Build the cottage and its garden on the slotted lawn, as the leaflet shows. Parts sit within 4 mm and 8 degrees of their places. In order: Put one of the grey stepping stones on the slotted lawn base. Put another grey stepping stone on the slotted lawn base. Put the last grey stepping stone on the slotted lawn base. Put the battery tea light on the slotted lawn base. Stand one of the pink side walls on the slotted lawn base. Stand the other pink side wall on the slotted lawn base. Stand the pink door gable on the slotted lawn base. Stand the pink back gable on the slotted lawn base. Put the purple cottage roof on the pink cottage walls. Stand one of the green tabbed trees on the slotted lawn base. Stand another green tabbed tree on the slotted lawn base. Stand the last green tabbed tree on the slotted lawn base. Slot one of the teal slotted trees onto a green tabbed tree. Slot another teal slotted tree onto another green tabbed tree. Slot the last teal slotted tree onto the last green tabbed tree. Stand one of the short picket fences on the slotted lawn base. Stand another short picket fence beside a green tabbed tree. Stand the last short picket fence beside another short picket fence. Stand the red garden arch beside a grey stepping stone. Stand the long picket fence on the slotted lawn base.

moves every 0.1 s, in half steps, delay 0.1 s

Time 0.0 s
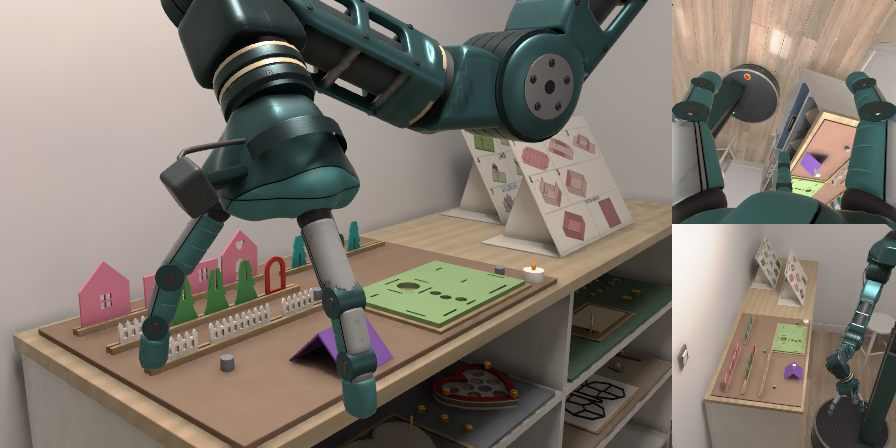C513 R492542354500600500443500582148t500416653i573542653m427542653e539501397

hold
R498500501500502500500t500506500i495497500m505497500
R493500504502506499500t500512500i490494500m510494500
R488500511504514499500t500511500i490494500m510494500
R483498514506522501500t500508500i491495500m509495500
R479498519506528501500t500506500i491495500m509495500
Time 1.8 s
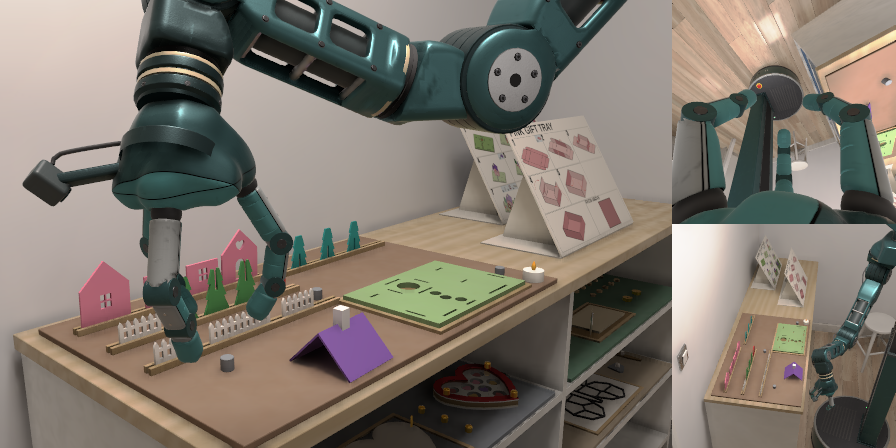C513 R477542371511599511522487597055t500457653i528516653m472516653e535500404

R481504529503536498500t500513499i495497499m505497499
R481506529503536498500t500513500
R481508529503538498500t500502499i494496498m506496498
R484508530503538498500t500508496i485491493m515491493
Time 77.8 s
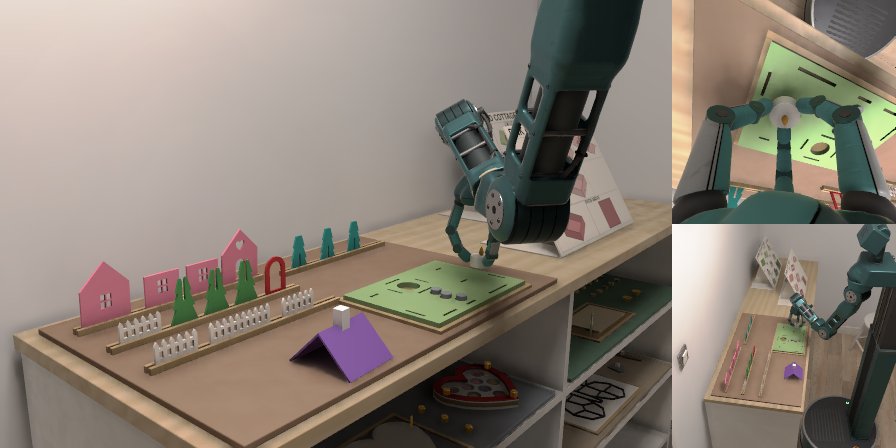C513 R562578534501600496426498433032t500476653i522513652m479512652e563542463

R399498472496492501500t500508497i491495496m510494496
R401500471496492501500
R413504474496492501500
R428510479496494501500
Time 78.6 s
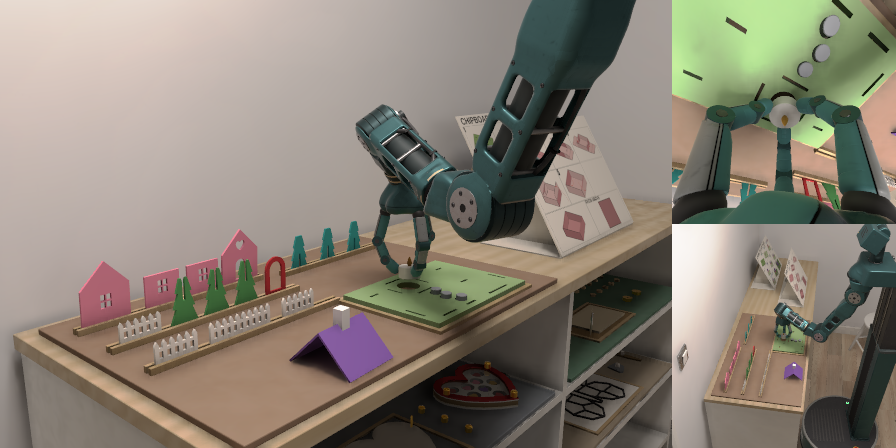C513 R532580525503600492432496426032t500476652i522513652m479512652e550541462

R500506500
R500504500
hold
hold
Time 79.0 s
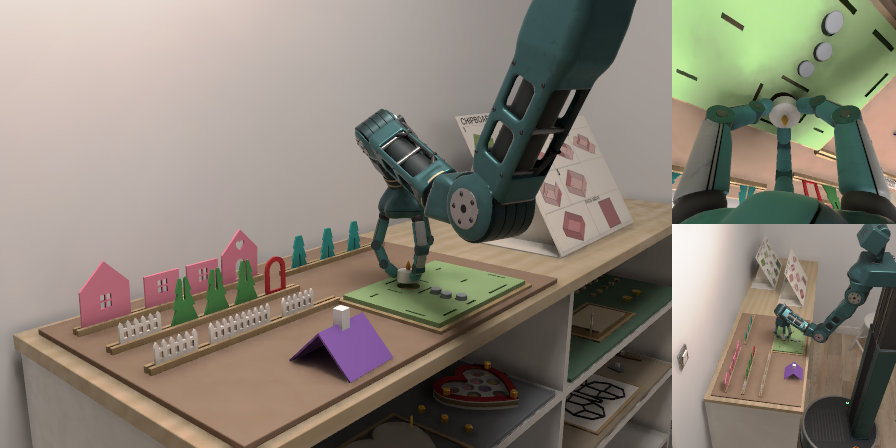C513 R531582525502600492433495426032t500476652i522513652m479512652e550541462

hold
R501500502
R501504502
R501506502
R500506500
R500506500
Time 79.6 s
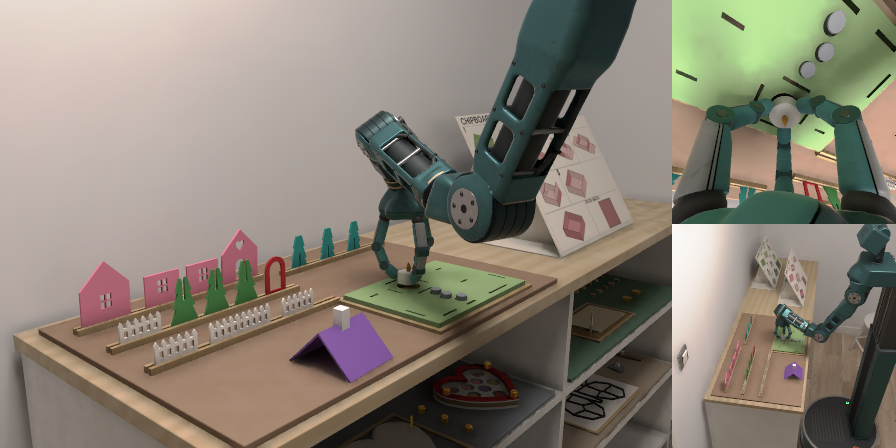C513 R531583525502600492433495426032t500476652i522513652m479512652e551541462

R500508500
R500510500
R500510500
R500506500
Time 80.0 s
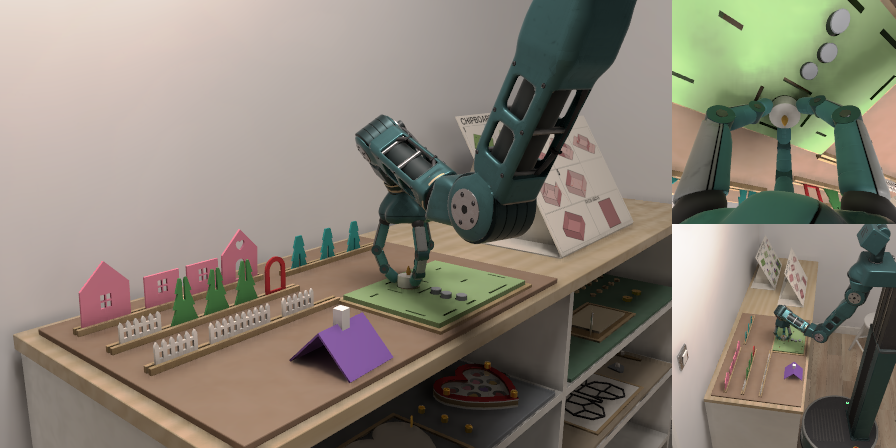C513 R531585525502600492433495426032t500476652i522513652m479512652e551541462

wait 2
R500500500t500504499i495497498m505497498
R500498500t500501500i499500500m501500500
Rt500499500i501500500m499500500
Rt500498500i501501500m499501500
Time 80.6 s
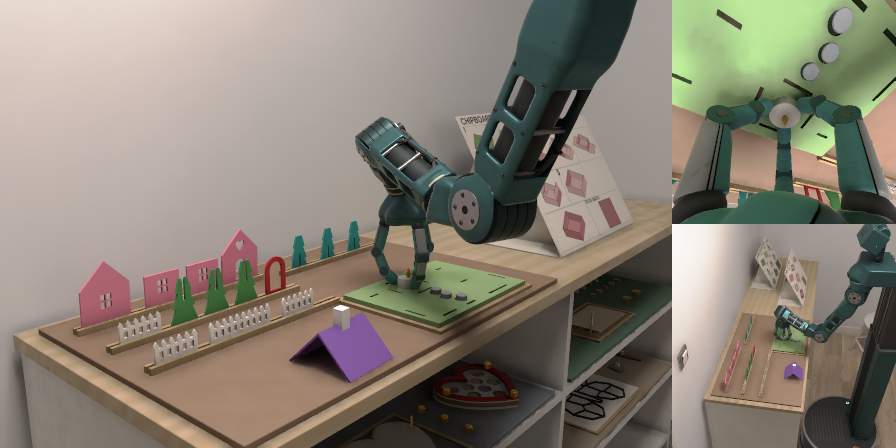C513 R531585525502600492433495426033t500476653i522513652m478513653e551541461

Ri502501500m498501500
Rt500497500i502501500m498501500
Rt500494500i505503500m495503500
Ri503502500
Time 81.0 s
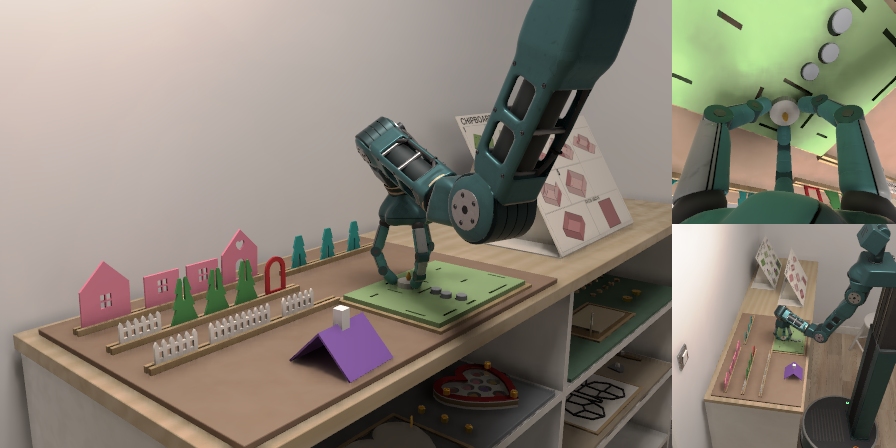C513 R532585525502600492433495426038t500473653i524514653m476514653e551541461

hold
hold
hold
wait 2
R497486499
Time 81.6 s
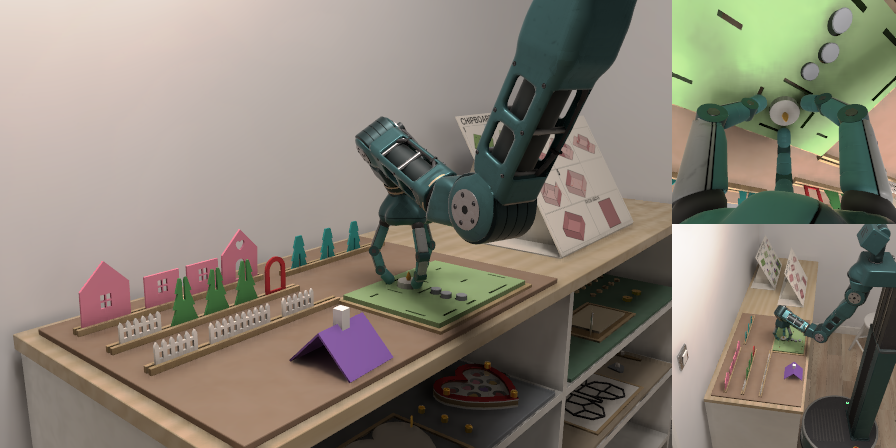C513 R531585525502600492433495426047t500468653i527516653m472516653e551541461

R494474499500498500500
R481462496501490502500
R463458491501484502500
R443458488502476503500
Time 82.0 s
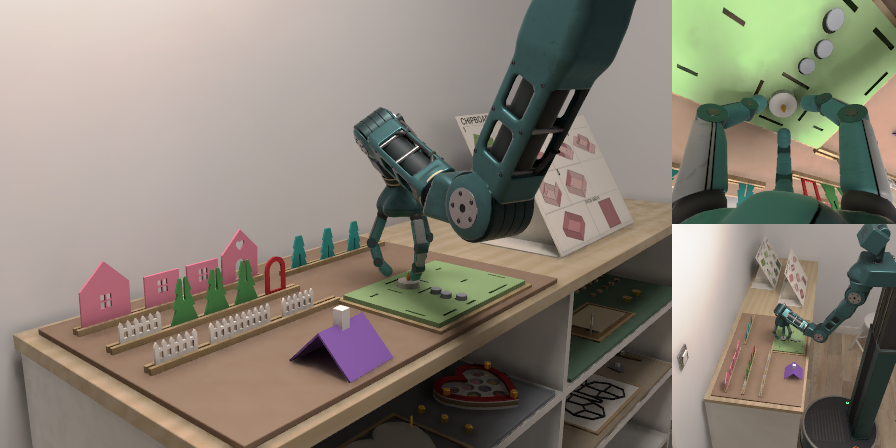C513 R530580525502600492435495424047t500468653i527516653m472516653e550541462

R431462486501468504500t500504500i497498500m503498500
R422466485501464504500t500510500i492496500m508495500
R418472483502464506500t500503499i498499499m503498499
R417476484502464506500t500506498i493496497m508495497
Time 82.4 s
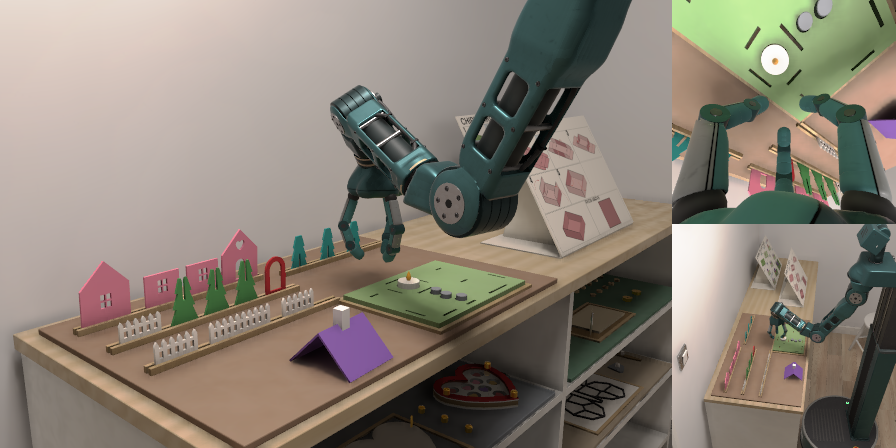C513 R518573523501600493450495414043t500470653i526515653m473515653e544539462

R418480483502462506500t500505500i496498500m504498500
R418484483503462505500t500504501i498499501
R417486481503462505500t500502500i498499501m502499501
R417488484502462506500t500503499i497498499m504498499
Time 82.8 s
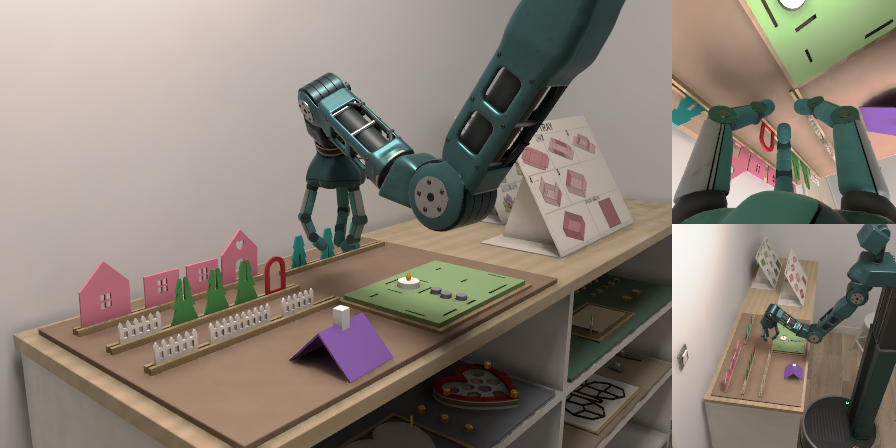C513 R498567519499600496479495402028t500479653i520511652m481511652e537536462

R417488484502464506500t500507497i491495496m509495496
R417490484502464506500t500501500i499500500m501499500
R417492484502462506500t500498501m498501501
R418494483502462506500i503502502
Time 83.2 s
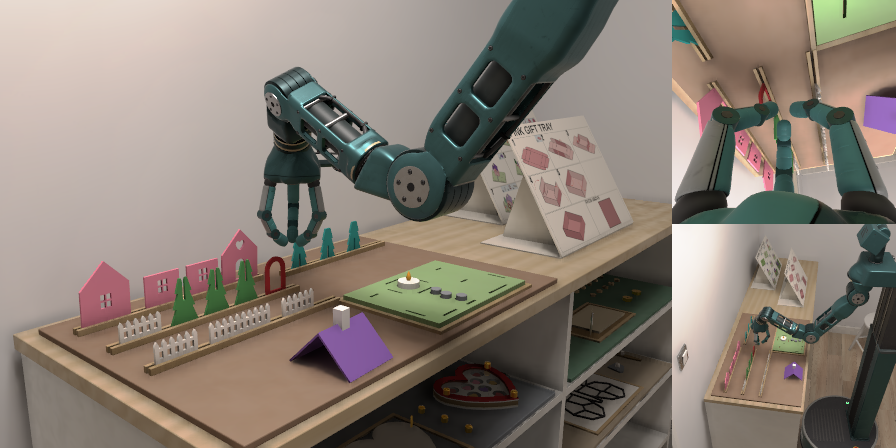C513 R482565516497600496503497400016t500483651i515508650m486508650e530533462

R418496483502464506500
R418496483503464508500
R418496485503462508500
R417500484503462505500
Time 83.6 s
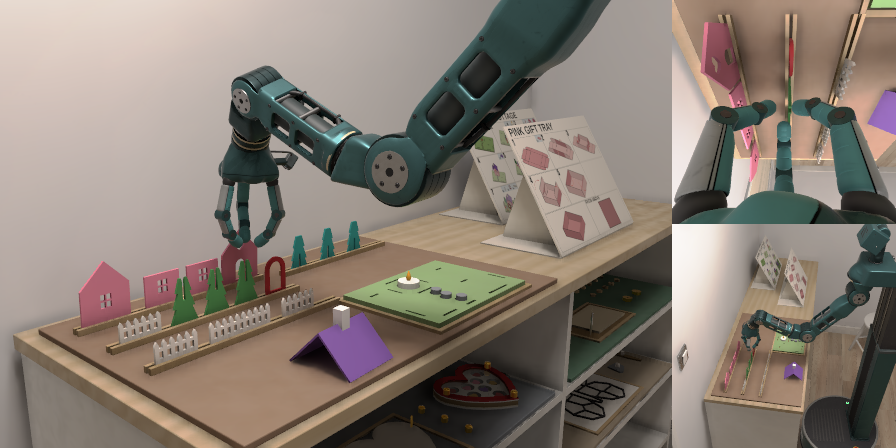C513 R462564512494600497534499406023t500480652i517510652m483510652e523528462

R418502483503464505500
R420506482502464506500
R422508485502464506500
R432512488502468506500
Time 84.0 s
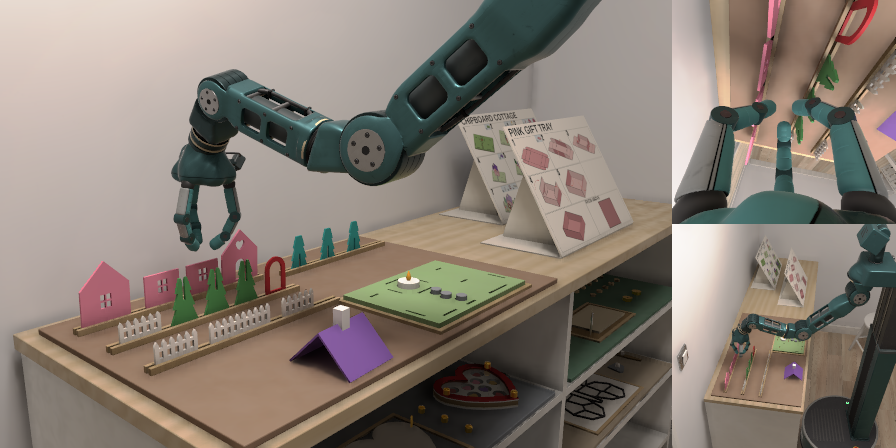C513 R444565509492600496558502419023t500480652i517510652m483510652e515521463

R446516491502476506500
R464520493501484504500
R479522495502490503500
R492518498501496502500
